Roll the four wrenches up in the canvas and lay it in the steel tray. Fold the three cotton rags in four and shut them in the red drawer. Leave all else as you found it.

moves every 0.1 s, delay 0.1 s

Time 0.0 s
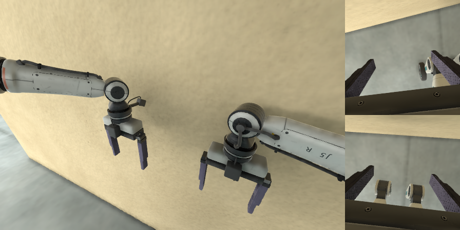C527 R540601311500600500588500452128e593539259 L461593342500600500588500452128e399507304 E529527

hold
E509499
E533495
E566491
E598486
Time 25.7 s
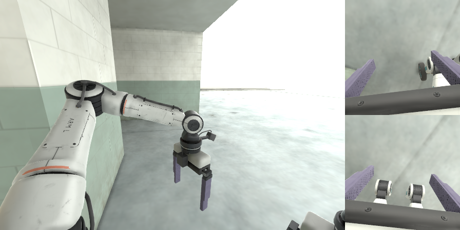C515 R573605284500600500557500418128e597544214 L515598347500600500557500418128e443512340 E555515

B572504558
B573504559
B574504559
B575504559
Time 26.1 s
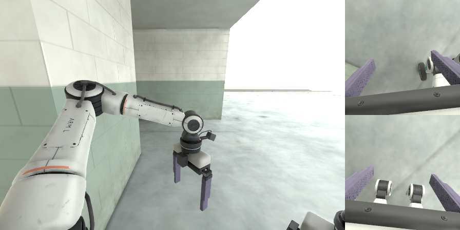C515 R573605284500600500557500418128e594544209 L515598347500600500557500418128e442512339 E555515

B575504559
B574504559
B574504559
B574504559
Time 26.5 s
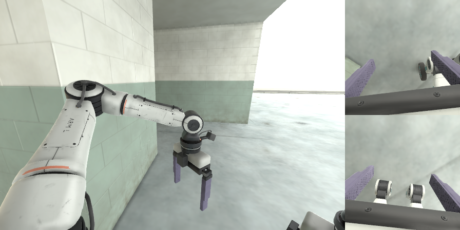C515 R573605284500600500557500418128e597544214 L515598347500600500557500418128e443512340 E555515

B573504559
B572504558
B571504556
B570503555
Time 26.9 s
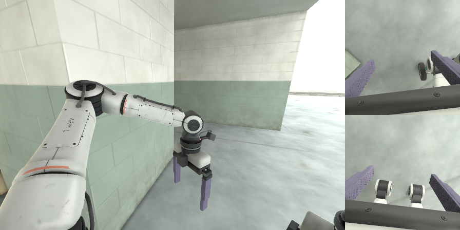C515 R573605284500600500557500418128e597544214 L515598347500600500557500418128e443512340 E555515

B568503554
B565503552
B563503550
B561503549
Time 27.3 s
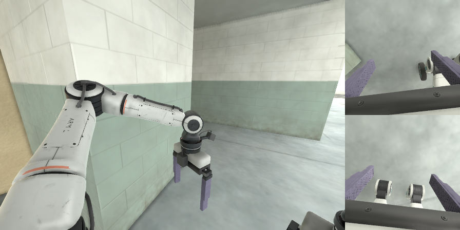C515 R573605284500600500557500418128e597544214 L515598347500600500557500418128e443512340 E555515

B559503547
B556502545
B553502542
L500500500 B549502539
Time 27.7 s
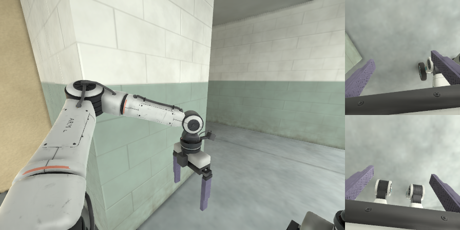C515 R573605284500600500557500418128e597544214 L515598347500600500557500418128e443512340 E555515

R500500500 B546502537
B543501534
B539501531
B535501528
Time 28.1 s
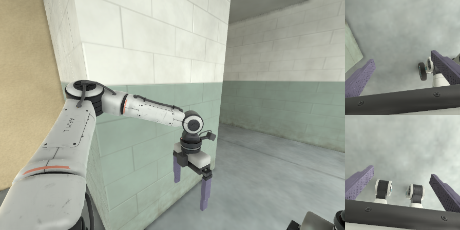C515 R573606284500600500557500418128e597544214 L515598347500600500557500418128e443512340 E555515

B532501525
B528500522
B523500519
B519500515
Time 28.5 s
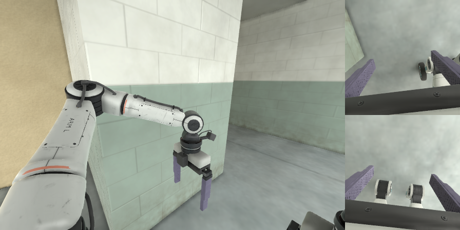C515 R573606284500600500557500418128e597544214 L515598347500600500557500418128e443512340 E555515

R500500499 L500500500 B515500512
L501500500 B511500509
B507500505
hold
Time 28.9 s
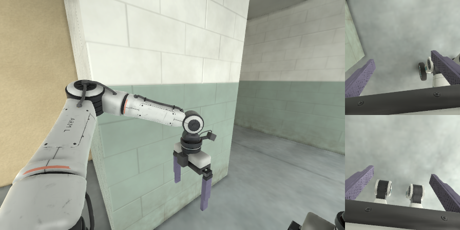C515 R573606284500600500557500418128e597544213 L516598347500600500557500418128e443512340 E555515

B504500500
R500499500 B510500500
B519500500
B527500500
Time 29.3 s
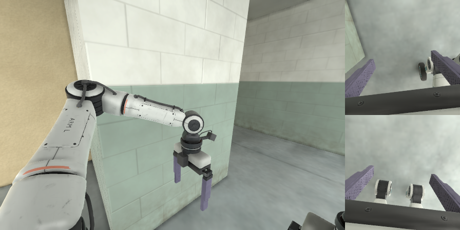C515 R573605284500600500557500418128e598544214 L516598347500600500557500418128e444512340 E555515

B534500500
B539500500
B545500500
B551500501
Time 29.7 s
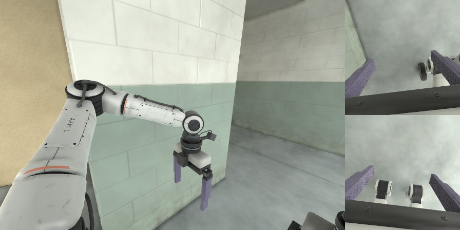C515 R573605284500600500557500418128e598544214 L516598347500600500557500418128e443512340 E555515

B556500501
B560500500
B564500500
B567500500
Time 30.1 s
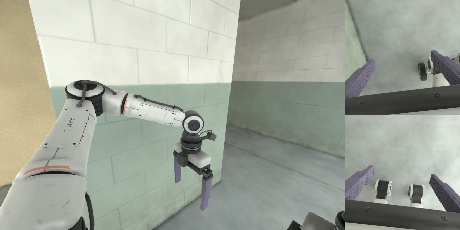C515 R573605284500600500557500418128e598544214 L516598347500600500557500418128e443512340 E555515

B569500500
B570500500
B571500500
B571500500
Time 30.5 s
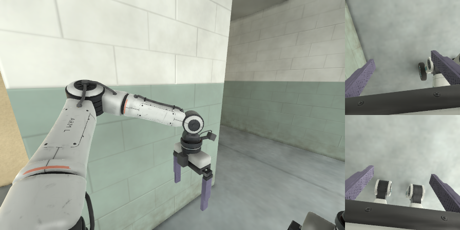C515 R573605284500600500557500418128e597544214 L516598347500600500557500418128e443512340 E555515

B570500500
B569500500
B566500500
B563500501
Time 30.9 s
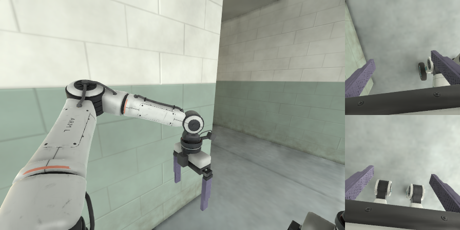C515 R573605284500600500557500418128e594544211 L516598347500600500557500418128e440512338 E555515

B559500501
B555500500
B550500500
B544500500
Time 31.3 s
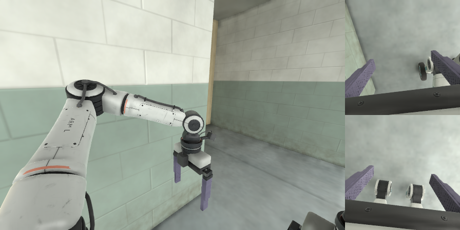C515 R573605284500600500557500418128e597544213 L516598347500600500557500418128e443512340 E555515

B538500500
B532500500
B525500500
B518500500
